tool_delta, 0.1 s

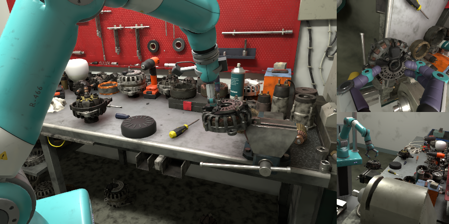R 114 207 596, 24 91 33, 17 -37 91, 42, tips 0 -29 110, 10 27 110, -10 27 110. Camera 409, -2 37 93, 100 5 0

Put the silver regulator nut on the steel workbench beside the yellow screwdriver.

R499497502512482538489t500501498i500487499m500488499
